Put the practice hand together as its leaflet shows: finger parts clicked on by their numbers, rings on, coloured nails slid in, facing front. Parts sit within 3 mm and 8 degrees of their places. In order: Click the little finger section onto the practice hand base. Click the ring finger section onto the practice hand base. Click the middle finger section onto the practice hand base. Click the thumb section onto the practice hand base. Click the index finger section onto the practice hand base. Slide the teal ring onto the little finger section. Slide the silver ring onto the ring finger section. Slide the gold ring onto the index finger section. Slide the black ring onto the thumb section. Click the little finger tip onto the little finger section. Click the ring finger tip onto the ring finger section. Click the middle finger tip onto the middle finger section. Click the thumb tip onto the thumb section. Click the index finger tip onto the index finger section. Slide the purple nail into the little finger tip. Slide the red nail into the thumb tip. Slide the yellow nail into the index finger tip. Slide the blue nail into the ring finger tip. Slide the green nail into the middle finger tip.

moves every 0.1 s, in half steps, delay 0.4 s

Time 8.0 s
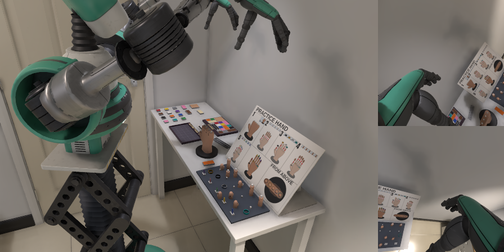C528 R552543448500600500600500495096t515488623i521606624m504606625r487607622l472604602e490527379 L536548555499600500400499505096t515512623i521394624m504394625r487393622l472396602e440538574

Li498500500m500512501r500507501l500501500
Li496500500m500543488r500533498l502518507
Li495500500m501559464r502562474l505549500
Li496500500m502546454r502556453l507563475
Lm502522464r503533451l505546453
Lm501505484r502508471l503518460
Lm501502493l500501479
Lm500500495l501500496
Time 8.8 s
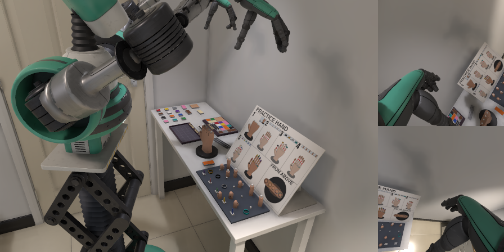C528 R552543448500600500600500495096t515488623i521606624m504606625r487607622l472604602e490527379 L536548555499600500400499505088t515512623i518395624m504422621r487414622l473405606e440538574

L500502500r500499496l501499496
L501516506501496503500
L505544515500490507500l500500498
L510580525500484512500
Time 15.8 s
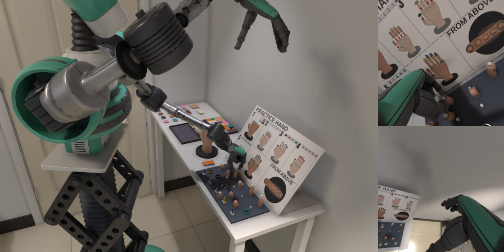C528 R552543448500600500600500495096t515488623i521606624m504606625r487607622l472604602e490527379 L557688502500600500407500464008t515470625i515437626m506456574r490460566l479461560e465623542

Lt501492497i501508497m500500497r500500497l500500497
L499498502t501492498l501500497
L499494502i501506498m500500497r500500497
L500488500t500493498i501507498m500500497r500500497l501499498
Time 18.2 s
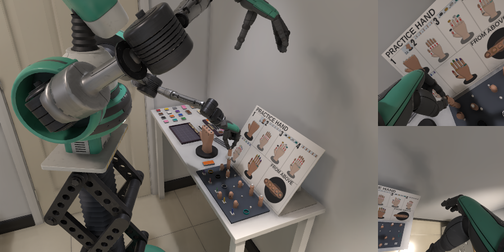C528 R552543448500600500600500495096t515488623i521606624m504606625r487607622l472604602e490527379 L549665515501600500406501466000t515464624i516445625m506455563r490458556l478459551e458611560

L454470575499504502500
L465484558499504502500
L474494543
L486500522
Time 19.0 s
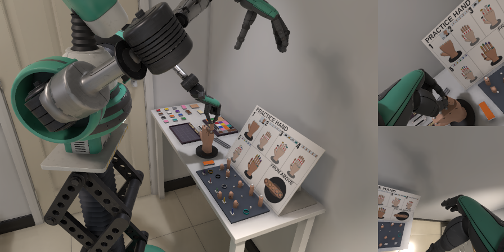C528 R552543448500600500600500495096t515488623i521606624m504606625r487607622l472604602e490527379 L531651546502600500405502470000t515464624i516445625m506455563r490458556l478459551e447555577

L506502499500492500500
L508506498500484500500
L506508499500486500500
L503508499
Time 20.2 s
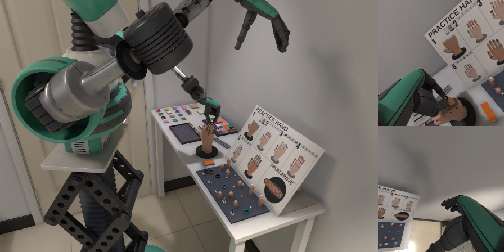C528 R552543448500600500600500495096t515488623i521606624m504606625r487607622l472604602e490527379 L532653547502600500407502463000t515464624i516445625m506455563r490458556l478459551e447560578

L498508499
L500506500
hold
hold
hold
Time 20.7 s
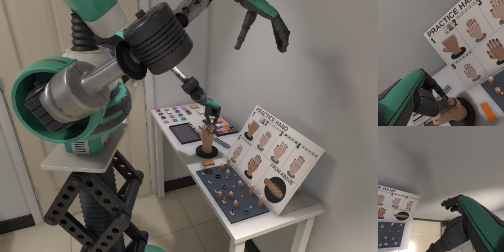C528 R552543448500600500600500495096t515488623i521606624m504606625r487607622l472604602e490527379 L532655547502600500407501463000t515463624i516445625m506455563r490458556l478459551e447562578

hold
L500506500
L500512500
L500516500
L497520501
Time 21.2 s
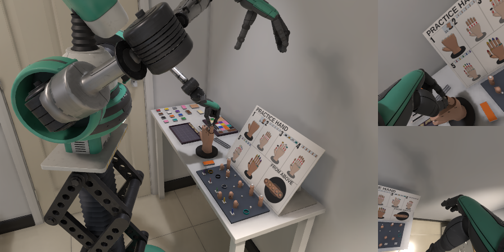C528 R552543448500600500600500495096t515488623i521606624m504606625r487607622l472604602e490527379 L532656547502600500407501463000t515464624i516445625m506455563r490458556l478459551e446563578

L499524502
L498524503
hold
hold
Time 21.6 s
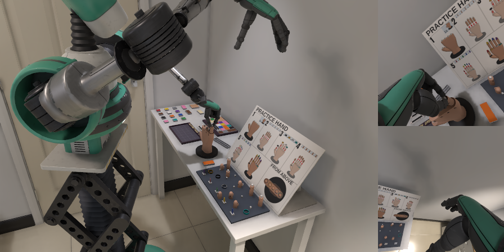C528 R551543448500600500600500495096t515488623i521606624m504606625r487607622l472604602e490527379 L532657546502600500407502463000t515464624i516445625m506455563r490458556l478459551e446565578

L497516501
L497508501
L499502502
L499496502
L498494499
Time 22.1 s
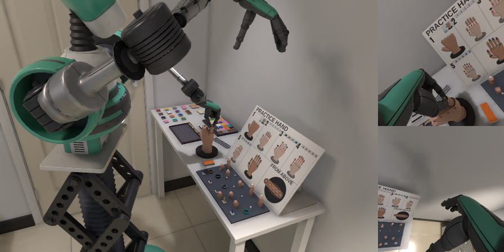C528 R551543448500600500600500495096t515488623i521606624m504606625r487607622l472604602e490527379 L532657546503600500407503463000t515464624i516446624m506455563r490458556l478459551e446566578

L500496500
L500496500
hold
hold
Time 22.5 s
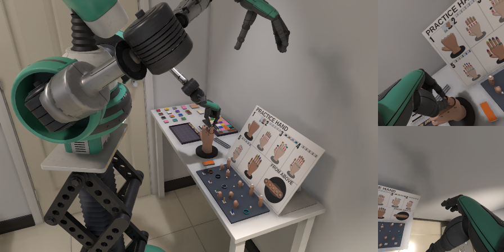C528 R552543448500600500600500495096t515488623i521606624m504606625r487607622l472604602e490527379 L532656547502600500407501463000t515464624i516445625m506455563r490458556l478459551e446564578

Lt500496499i500504499r500499500
Lt500501500i500501500r500500499
Li500499500r500501500
Lt500502500i500498500r500501500
Lt500502500i500498500
Lt500503500i499497500r500499500
Lt500503500i499496500m500500502r500500502l500501501
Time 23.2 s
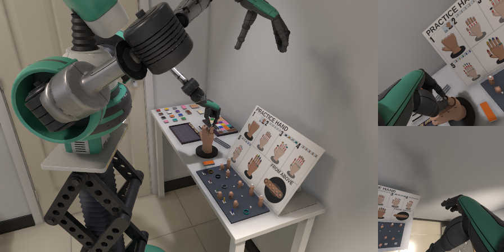C528 R552543448500600500600500495096t515488623i521606624m504606625r487607622l472604602e490527379 L532656547502600500407501463000t515465625i516444625m506455563r490458556l478459551e446564578

Li499496500m500501505r500501504l501503503
Li499496500m500502508r500501507l501502505
Lm500501504
Lm500502504r500500503
Lm500501503r500500502l500499503
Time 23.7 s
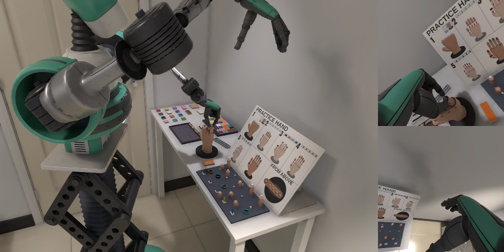C528 R552543448500600500600500495096t515488623i521606624m504606625r487607622l472604602e490527379 L532656547502600500407502463005t515468625i516441625m506455563r490458556l478459551e446564578

Lm500501504r500500502
Lr500500502l500500503
Lr500500502
L502498497t500501500m500499501
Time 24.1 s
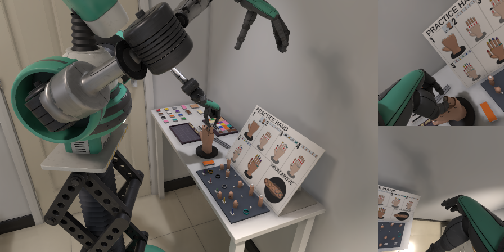C528 R552543448500600500600500495096t515488623i521606624m504606625r487607622l472604602e490527379 L532656547502600500407502463007t515469625i515437625m507456569r490460562l479461556e446564578

L508492484r500500501
L516486465
L530490439
L543498416e509668468
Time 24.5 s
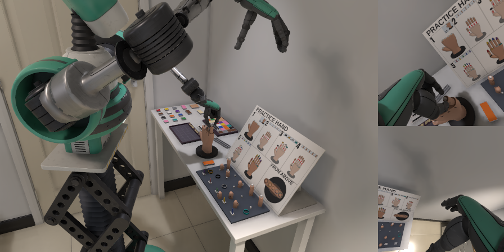C528 R552543448500600500600500495096t515488623i521606624m504606625r487607622l472604602e490527379 L532656547502600500407501463006t515469625i515437625m507458573r490460565l479461559e446564578

L550508401e534672444
L552512393i500499500e556640429
L554518392
L554522392500500500500
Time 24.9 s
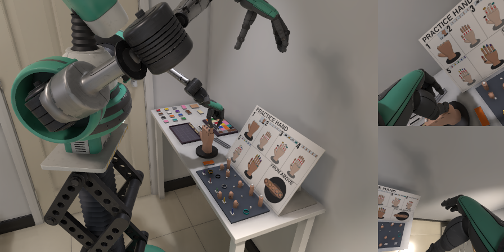C528 R552543448500600500600500495096t515488623i521606624m504606625r487607622l472604602e490527379 L536654538501600500407501463008t515470625i515437625m507457574r490460566l479461559e446575578

L550526394
L550528394500500500500
L550532397
L552538398500500500500
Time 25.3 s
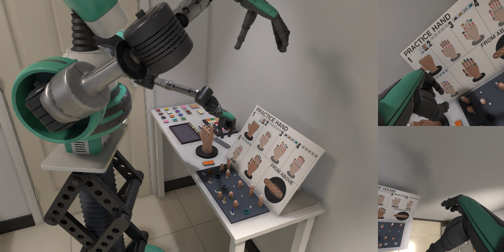C528 R552543448500600500600500495096t515488623i521606624m504606625r487607622l472604602e490527379 L547657517501600500407501463008t515470625i515437625m507457574r490460566l479461559e455605565

L550544401
L548550405e549514410
L541558415
L536562430
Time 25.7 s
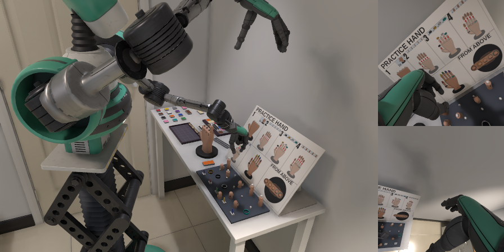C528 R552543448500600500600500495096t515488623i521606624m504606625r487607622l472604602e490527379 L556662498500600500407500464008t515470625i515436625m507457574r490460566l479461559e468618546

L522560455
L511550479
L503532495
hold
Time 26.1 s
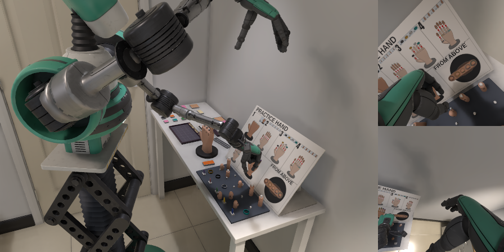C528 R552543448500600500600500495096t515488623i521606624m504606625r487607622l472604602e490527379 L566673476500600501407500464008t515470625i515436625m507457574r490460566l479461559e478622528

hold
hold
hold
L502506501499500502500
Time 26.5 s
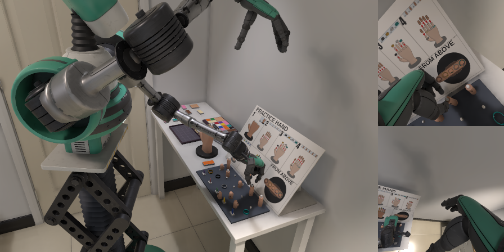C528 R552543448500600500600500495096t515488623i521606624m504606625r487607622l472604602e490527379 L569681472500600501407501464008t515470625i515436625m507457574r490460566l479461559e480623519

L502512501
L502514501
L500514500
L499512502
L499508502
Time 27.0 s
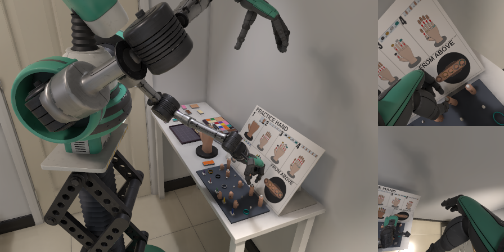C528 R552543448500600500600500495096t515488623i521606624m504606625r487607622l472604602e490527379 L569682472500600500407500464008t515470625i515436625m507457574r490460566l479461559e480623519

L500502500
hold
hold
Lt500494500i500504500
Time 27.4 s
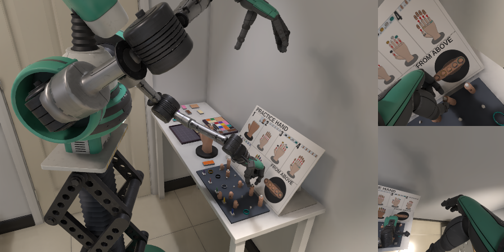C528 R552543448500600500600500495096t515488623i521606624m504606625r487607622l472604602e490527379 L569685472500600500407500464008t515470625i515436625m507457574r490460566l479461559e480623518

hold
Li500504500
Lt500495500i500505500
Lt500498499i500502499
Lt501494498i501506498m500500499r500500499l500500499
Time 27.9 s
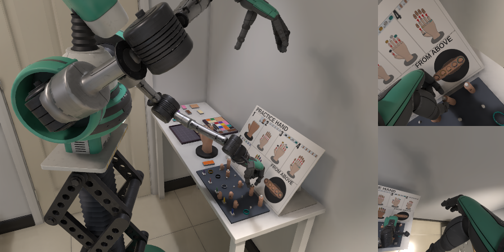C528 R552543448500600500600500495096t515488623i521606624m504606625r487607622l472604602e490527379 L569685472500600500407500464007t515469625i515437625m507457574r490460566l479461559e480623518

L500498500t501493497i501506497m500500497r500500497l501500497
L500494500t501493498i501506498
L500488500t501494498m500500497r500500497
L500482500t501493498i501506498m500500497r500500497l500500498
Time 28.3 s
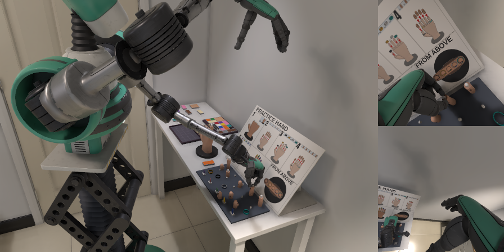C528 R552543448500600500600500495096t515488623i521606624m504606625r487607622l472604602e490527379 L569685472500600500407500464001t515465625i516440626m507457574r490460566l479461559e480623518

L500480500m500500497l500500498
L500480500t500494498m500500497r500500497l500499498
L500484500m500500497r500500497l501499498
hold
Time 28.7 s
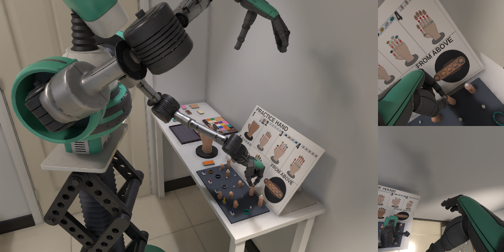C528 R552543448500600500600500495096t515488623i521606624m504606625r487607622l472604602e490527379 L569684472500600500407500464000t515462624i516443624m507457571r490460563l479461556e480623518

Lm500500497r500499498l500499498
hold
hold
L499476502t501494498m500499498r499499498l500499499
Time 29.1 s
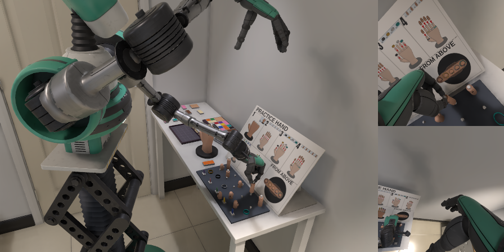C528 R552543448500600500600500495096t515488623i521606624m504606625r487607622l472604602e490527379 L569680472500600500407500464000t515462624i516443624m507456567r490460559l479460554e480623519

L495452508e505492522
L488424523e500488540
L478414541r500498499e493488555
L468408560500498500500e484486566
L461416575
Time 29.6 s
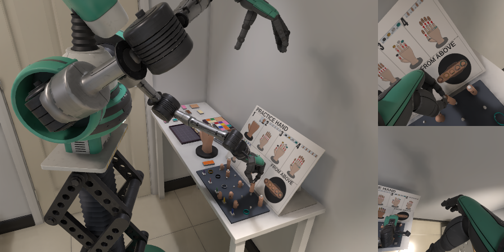C528 R552543448500600500600500495096t515488623i521606624m504606625r487607622l472604602e490527379 L569679472500600500407500464000t515462624i516443624m507456564r490459557l479459552e480623520

L456426583500498500500
L454434589
L451442594502498501500
L451448597502498501500
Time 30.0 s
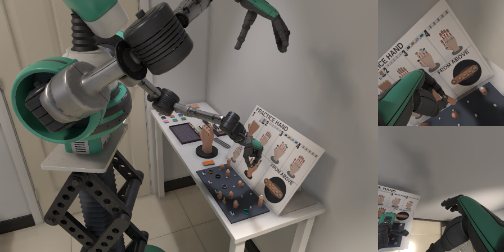C528 R552543448500600500600500495096t515488623i521606624m504606625r487607622l472604602e490527379 L565663479500600500407500463000t515462623i516443624m507455563r490457556l478458551e479620530

L447456599500498500500
L448460602500498500500e432442590
L447466604500498500500e428426589
L449470600500498500500
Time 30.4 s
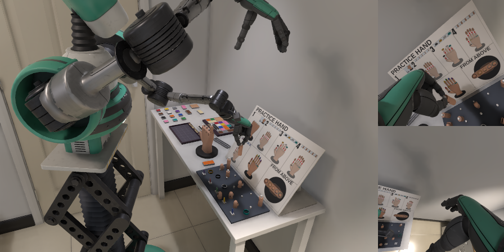C528 R552543448500600500600500495096t515488623i521606624m504606625r487607622l472604602e490527379 L556649497501600500408501462000t515462623i516443624m507455563r490457556l478458551e471616546

L454478585500498500500
L463484571
L469490563500498500500
L473492549500500500500e455432528
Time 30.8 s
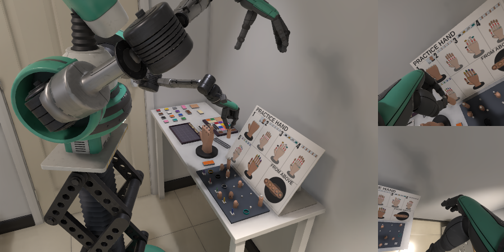C528 R552543448500600500600500495096t515488623i521606624m504606625r487607622l472604602e490527379 L546641517502600500408502460000t515462623i516443624m507455563r490457556l478458551e457605564

L475496546500500500500e443508503
L473502549e432556487
L473502556501498498500e434550484
L474512555501498498500
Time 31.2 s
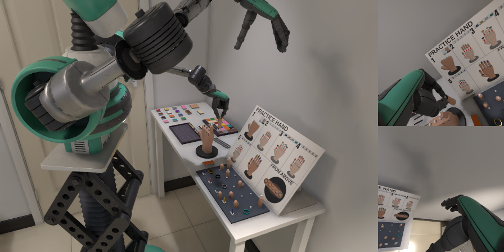C528 R552543448500600500600500495096t515488623i521606624m504606625r487607622l472604602e490527379 L538638534503600500409502459000t515462623i516443624m507455563r490457556l478458551e445586576

L475538553
L479554544
L489556524
L497542508
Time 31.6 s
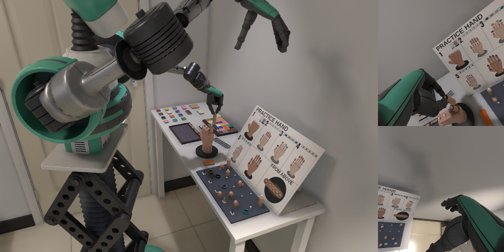C528 R552543448500600500600500495096t515488623i521606624m504606625r487607622l472604602e490527379 L533638543503600499409503458000t515462623i516443624m507455563r490457556l478458551e433591575

L500522500501498498500
hold
hold
hold
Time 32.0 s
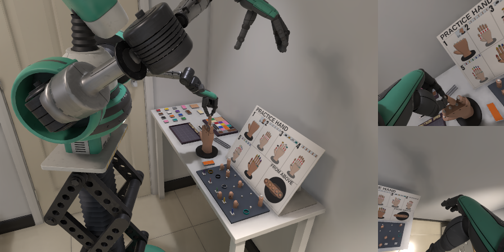C528 R552543448500600500600500495096t515488623i521606624m504606625r487607622l472604602e490527379 L529647552503600499409503458000t515462623i516443624m507455563r490457556l478458551e424597571

L499502502
L499504502
L499506502
L498506499e501494503
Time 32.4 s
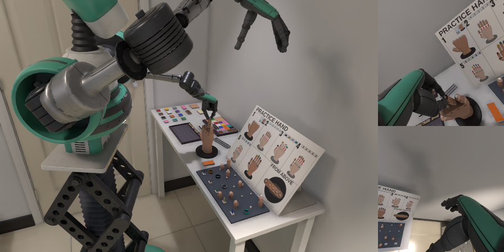C528 R552543448500600500600500495096t515488623i521606624m504606625r487607622l472604602e490527379 L529650552504600500410504457000t515462623i516443624m507455563r490457556l478458551e424597571

L498504499
L500504500
L500506500
L500508500
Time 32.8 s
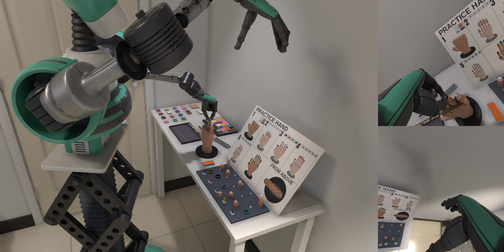C528 R552543448500600500600500495096t515488623i521606624m504606625r487607622l472604602e490527379 L528651552504600500410504457000t515462623i516443624m507455563r490457556l478458551e424598571

L500506500
hold
hold
hold
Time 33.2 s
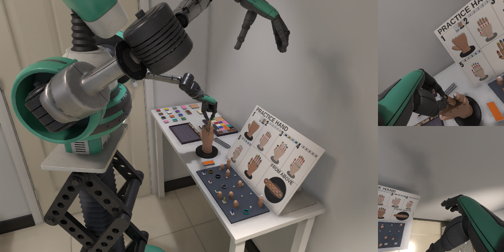C528 R552543448500600500600500495096t515488623i521606624m504606625r487607622l472604602e490527379 L528652552504600500410503457000t515462623i516443624m507455563r490457556l478458551e424597571

L500506500
L500514500
L500518500
L497518501
L497520501
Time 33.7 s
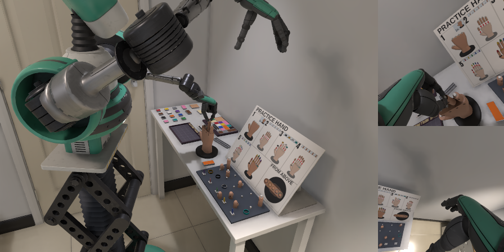C528 R552543448500600500600500495096t515488623i521606624m504606625r487607622l472604602e490527379 L528652552504600500410504457000t515462623i516443624m507455563r490457556l478458551e424597571

L497522501
hold
L497518501
L497512501
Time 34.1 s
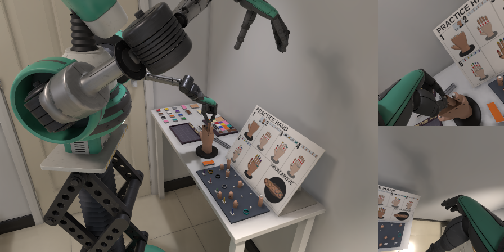C528 R551543448500600500600500495096t515488623i521606624m504606625r487607622l472604602e490527379 L529654552505600500410505457000t515461623i516443624m507455563r490457556l478458551e424598571

L497504501
L497498501
L498492499
hold
hold
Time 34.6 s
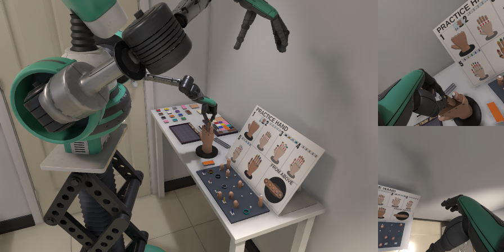C528 R551543448500600500600500495096t515488623i521606624m504606625r487607622l472604602e490527379 L528654552505600500410504457000t515462623i516443624m507455563r490457556l478458551e424598571

L500494500
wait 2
Lt500497499i500503499
Lt500499500i500499500
Lt500501500
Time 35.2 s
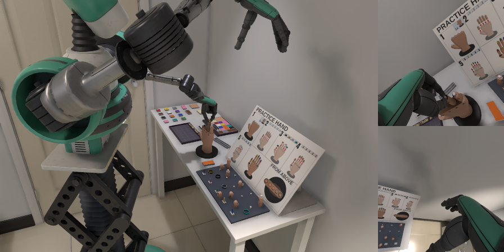C528 R552543448500600500600500495096t515488623i521606624m504606625r487607622l472604602e490527379 L528653552504600500410503457000t515462623i516443624m507455563r490457556l478458551e424598571

Lt500502500i500498500
Lt500502500i500498500
Lt500503500m500500501
Lt500504500i499498500m500501505r500501502l500500503
Lt500504501i499498501m500501504r500502506l501502505
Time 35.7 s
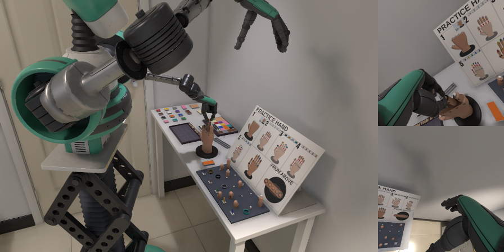C528 R552543448500600500600500495096t515488623i521606624m504606625r487607622l472604602e490527379 L528653552504600500410504457000t515463624i516442624m507455563r490457556l478458551e424598571

Li499498501m499501507r500502504l500501503
Lm499500505r500502506l501502505
Lt501501500m499500505r500501505
Lm500500502
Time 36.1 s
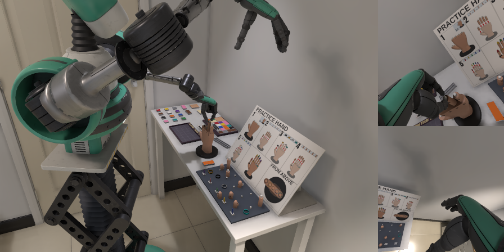C528 R552543448500600500600500495096t515488623i521606624m504606625r487607622l472604602e490527379 L528653552504600500410504457003t515466624i516440624m507456564r490457556l478458552e424598571

Lm500500502l500500502
L501496498t500501500i500499500m500500502r500500501l500500501
L503486495r500500501
L508476484
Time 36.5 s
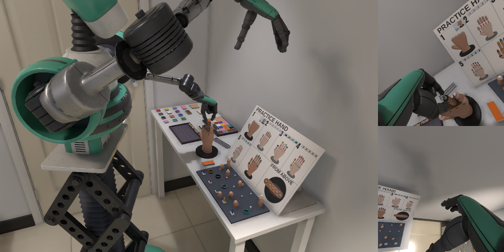C528 R552543448500600500600500495096t515488623i521606624m504606625r487607622l472604602e490527379 L528653552504600500410504457006t515468625i515438625m506457571r490460563l479461558e424598571

L523488460501502503500
L540510438501504503500
L551528428501504503500
L552538427501504503500e575552472
